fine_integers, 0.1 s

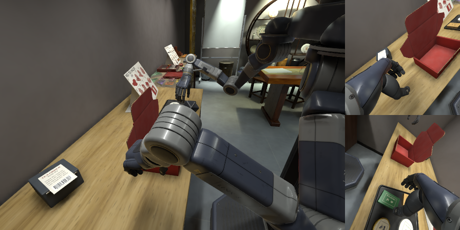R 474 -326 915, 0 1 -100, 27 96 1, 70, tips 15 5 124, 21 90 126, 4 89 126, -13 90 121, -27 91 109. L 463 305 986, -8 -24 -97, -94 33 0, 38, tips 15 -20 124, 21 -73 125, 4 -74 126, -13 -74 122, -27 -76 109. Base. Camera 334 584 1317, 21 -84 -49, -97 -22 -4
47415,-32642,91498,4209,31120,85,6985,1490,460,12437,2129,8953,12571,376,8937,12556,-1252,8962,12148,-2710,9115,10850,46278,30513,98590,16873,-23878,2230,3815,1520,-2038,12405,2058,-7332,12532,409,-7374,12553,-1279,-7427,12180,-2711,-7569,10930,0,0,0

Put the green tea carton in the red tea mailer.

47413,-32644,89543,4201,31111,81,7002,1493,449,12436,2127,8970,12570,378,8955,12557,-1251,8980,12148,-2708,9120,10878,46179,30519,96535,16870,-23882,2226,3810,1535,-2032,12402,2055,-7352,12534,413,-7366,12478,-1280,-7345,12178,-2718,-7558,10932,0,-1,0
